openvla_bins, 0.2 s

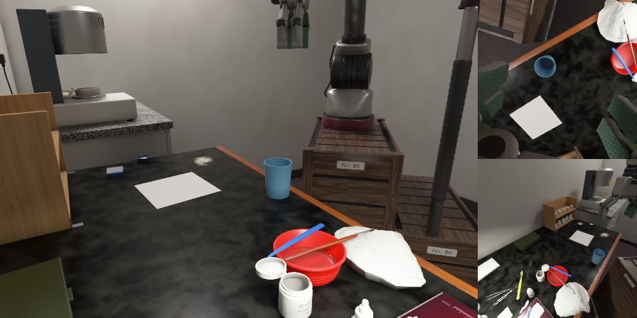R 122 -247 731, 3 95 31, -29 31 -90, 112. Camera 376, -3 -95 -31

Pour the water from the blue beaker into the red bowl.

126 135 134 122 136 123 255
